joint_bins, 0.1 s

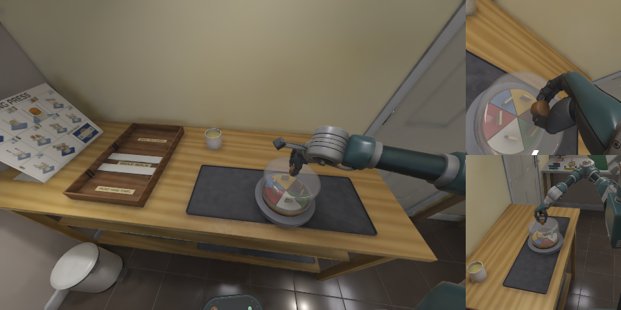R joints 110 72 -115 128 -124 73 -101, 479 -255 1165, -3 0 -100, 96 -28 -3, 24, tips 15 27 124, 23 64 125, 6 67 126, -10 42 56, -22 42 51. Torso joints 875. Base. Camera 135 -11 1599, 70 -4 -71, -7 -100 0

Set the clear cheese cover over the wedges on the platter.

128 128 128 128 128 128 128 25 128 128 128 128 128 128 128 128 128 128 128 128 128 128 128 128 128 128 128
